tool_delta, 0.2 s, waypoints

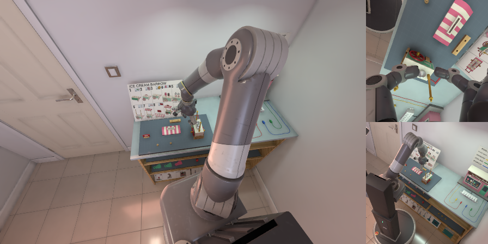R 29 689 566, 2 100 9, -58 -6 81, 28, tips 0 -27 158, 30 124 157, 0 24 160, -30 124 157. Base. Head -21 52. Camera 881, 0 78 62, 100 0 0

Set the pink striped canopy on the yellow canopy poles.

R527531518502494517501t500500500i500500500m500501500r500500500 B500500500 E500500
